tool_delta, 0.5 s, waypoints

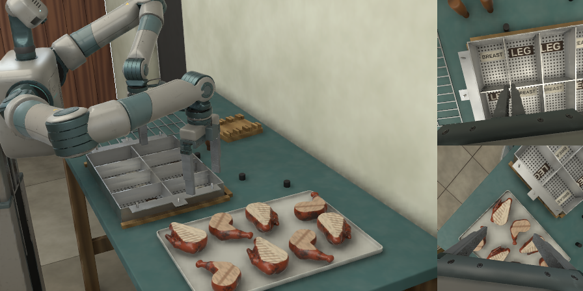R -78 730 1438, 0 100 0, 47 0 88, 128. L -305 820 1931, 0 100 0, 42 0 -91, 7. Base. Camera 929, -2 40 91, 100 5 0

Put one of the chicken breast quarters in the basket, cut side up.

R500500500 L499500500500500500502 B493435540
